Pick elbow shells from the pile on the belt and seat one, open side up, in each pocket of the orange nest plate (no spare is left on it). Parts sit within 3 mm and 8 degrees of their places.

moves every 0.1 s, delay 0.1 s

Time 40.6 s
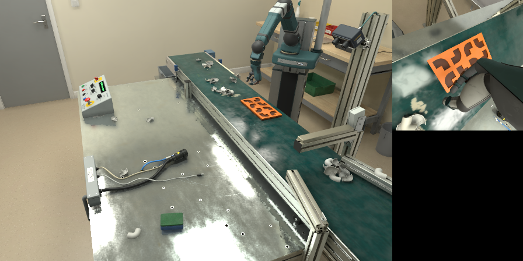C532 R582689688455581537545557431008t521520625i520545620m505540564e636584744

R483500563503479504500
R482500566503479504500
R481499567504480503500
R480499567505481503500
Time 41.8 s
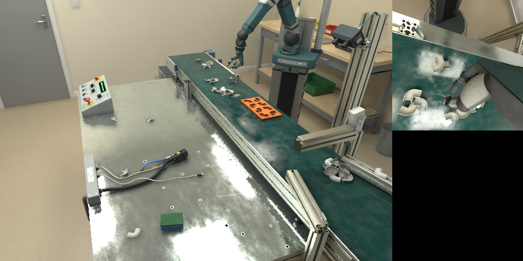C532 R561689757430571506570570483008t521520625i520545620m505540564e636570777

hold
hold
hold
hold
R492504498500502500500
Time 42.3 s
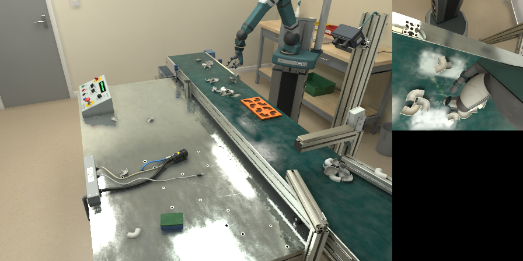C532 R560689758430571506570570483008t521520625i520545620m505540564e636570778

R482510496499505500500
R467519493499509499500
R456524490499512498500
R451528489499514498500
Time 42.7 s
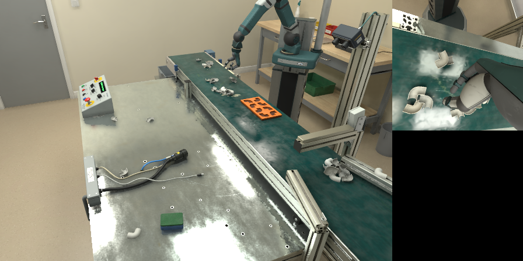C532 R553693756431572510569569478008t521520625i520545620m505540564e629574775

R452527489499514499500
R462521492499511499500
R475514494499507500500
R488507497
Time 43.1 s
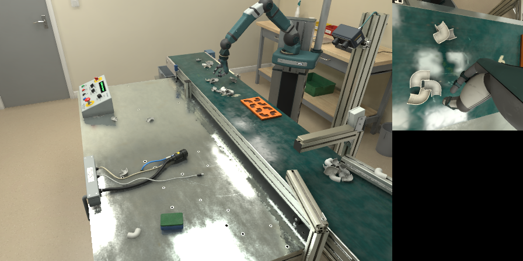C532 R535703752437574522566566464008t521520625i520545620m505540564e612588770

R496502499
hold
hold
R503505504501502497500
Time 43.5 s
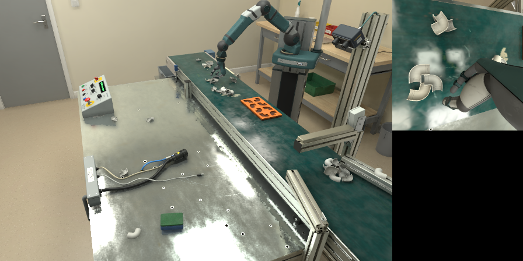C532 R531705752437574523564567462008t521520625i520545620m505540564e609591770

R507510509502503495500
R510516513502504493500
R511519515502505492500
R507519510502503494500
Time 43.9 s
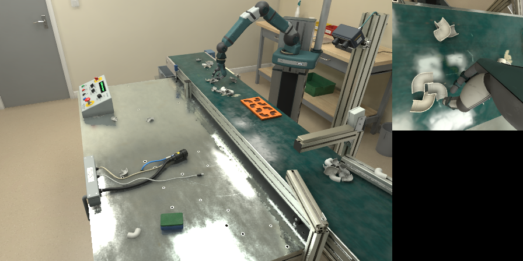C532 R535710756444578528568562461008t521520625i520545620m505540564e608593770

R503517505501501497500
R501515502
R500513501500501500500
R499508501
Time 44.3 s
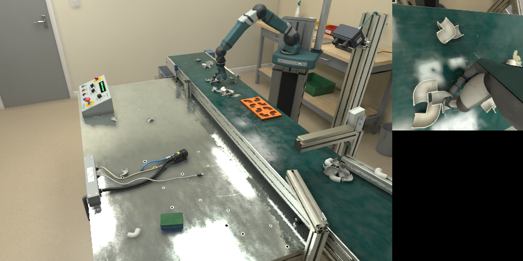C532 R536717758448580530569560460008t521520625i520545620m505540564e604597770

R498504501
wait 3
Rt498502501
Rt498504501
Rt498505500
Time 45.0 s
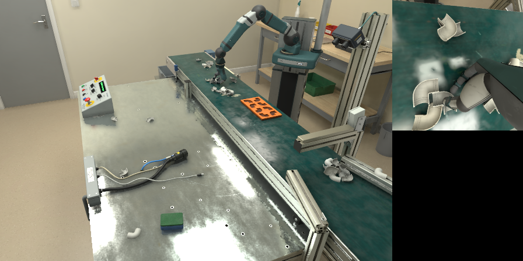C532 R536719758448580530569560460008t520520625i520545620m505540564e603599770

Rt500507500
Rt500508499
hold
Rt501507499
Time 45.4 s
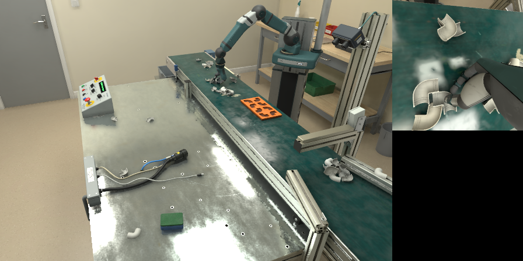C532 R536719758448580530569560460000t519527625i520545620m505540564e603599770

Rt501506499
hold
Rt501505500
Ri500499499
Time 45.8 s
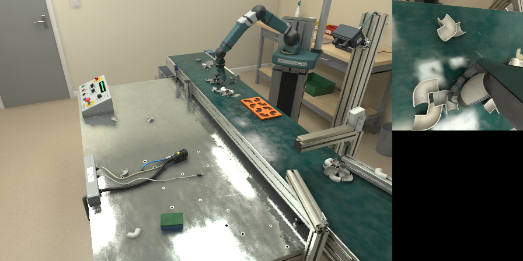C532 R536719758448580530569560460000t519532625i520546620m505540564e603599770

hold
hold
Rt501504499i500497499
hold
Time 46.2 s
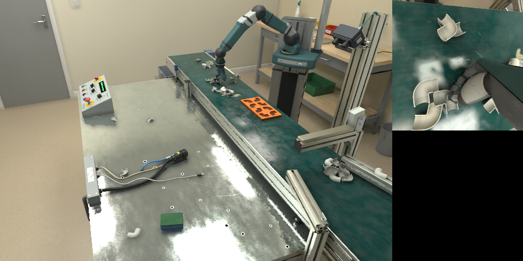C532 R536719758448580530569560460000t519532626i520546620m505540564e603599770

R500499500
R500496500
R500489500
R500480500
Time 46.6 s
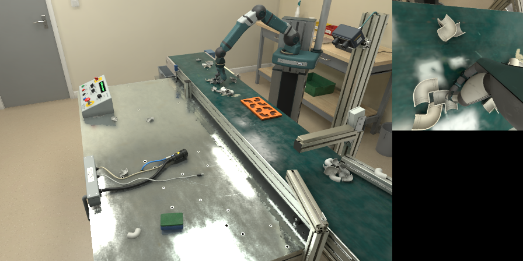C532 R536718758448580530569560460000t520533625i521546620m505540564e603599770

R501473498500501500500
R504470493500503500500
R508473487500505500500
R509481484500506500500
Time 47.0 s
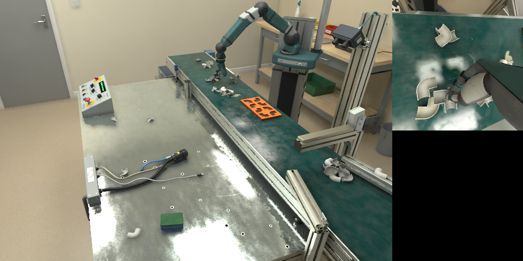C532 R536708757448580531568560459000t520533625i521546620m505540564e607593771

R508491486500506500500
R504497492
hold
hold
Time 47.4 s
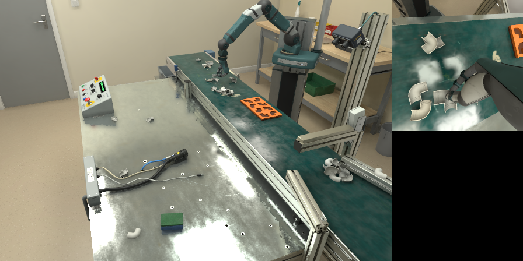C532 R540703752450580535565560454000t520533625i521546620m505540564e611590769

R505500492500503501500
R511500482499507501500
R519500467499513502500
R525501457498517502500
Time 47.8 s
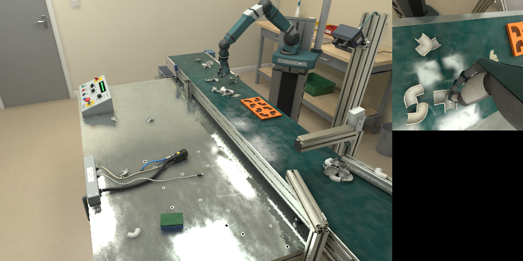C532 R542703749451579537562561450000t520533625i521546620m505540564e612589767

R529500451498519502500
R530500449498520501500
R530500449497521501500
R530501448497522501500
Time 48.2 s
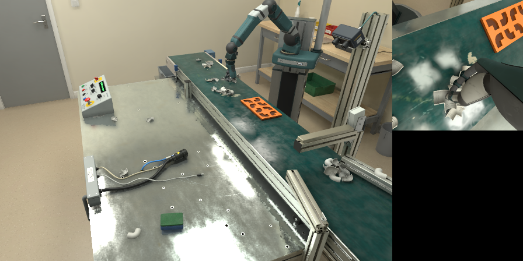C532 R553703730460579546545561435000t520533625i521546620m505540564e617588759

R530501448496522501500
R530501449496522501500
R530500450496522500500
R530500450496522500500
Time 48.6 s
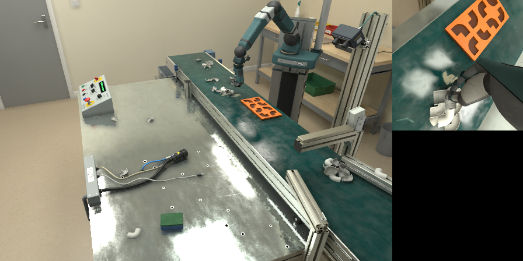C532 R566703710475582552522557421000t520533625i521546620m505540564e623589749

R530500450495522499500
R530500450495523499500
R530500451495524499500
R530501452495524498500
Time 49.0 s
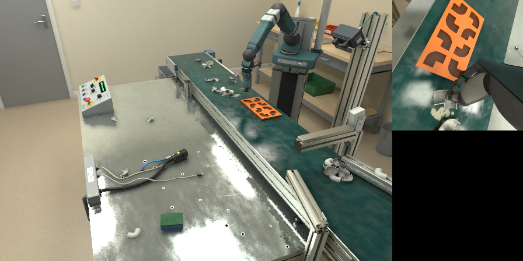C532 R579703689493585552496552415000t520533625i521546620m505540564e628592741

R530500453495523498500
R528501455495522498500
R522500465495518498500
R516501476496512499500
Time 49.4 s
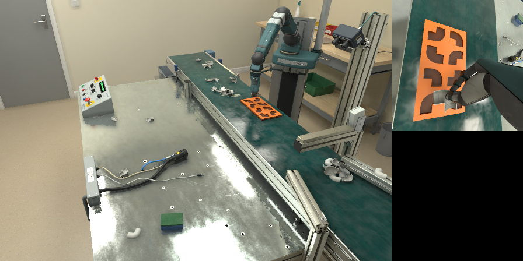C532 R592704670512588546469547417000t520533625i521546620m505540564e633596733

R508500488498506499500
hold
hold
R500500500499500500500
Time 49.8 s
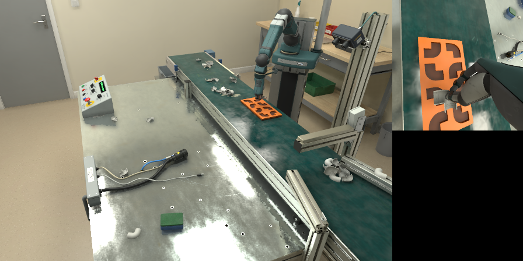C532 R597704663518589542461546420000t520533625i521546620m505540564e634598731

hold
hold
R502507500501499499500
R504515499502499499500
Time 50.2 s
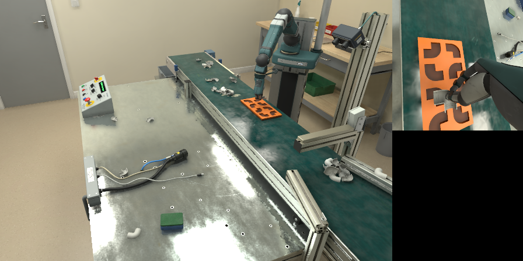C532 R597704663518589541460545420000t520533625i521546620m505540564e634598731

R505520499502499498500
R504519499502499499500
R503517500
R501513500
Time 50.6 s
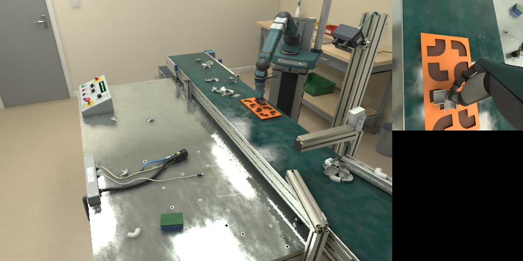C532 R598711663519588544462548421000t520533625i521546620m505540564e634602728

R501509500
R500505500
hold
hold
